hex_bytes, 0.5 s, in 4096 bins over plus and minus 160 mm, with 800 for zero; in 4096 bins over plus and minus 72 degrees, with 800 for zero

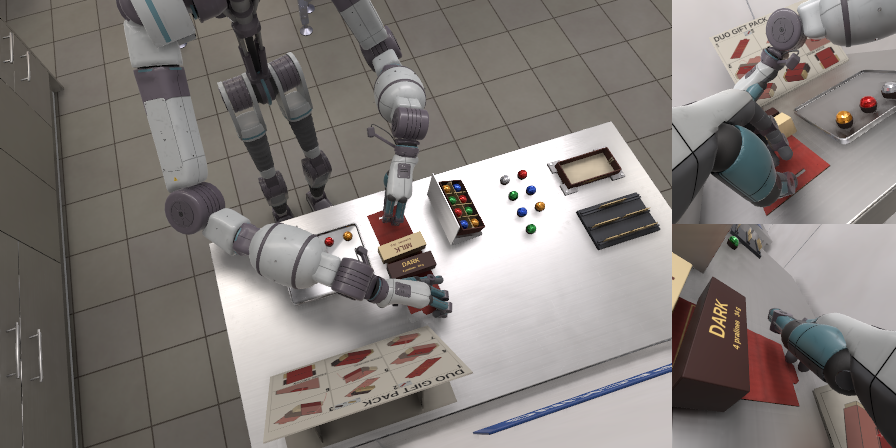R 145 1226 288, 25 95 -20, 96 -27 -7, 0, tips 83 118 98, 33 101 130, 6 106 137. L 75 1190 556, -19 92 -33, -5 33 94, 18, tips 22 -40 153, 30 -78 154, 6 -78 154. Camera 1218, -5 91 40, 100 6 0

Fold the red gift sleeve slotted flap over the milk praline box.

8437DD7E5800800800FFF8008008008008008008008008008007F9805800800800CDC7FB82D80A800800800800800800
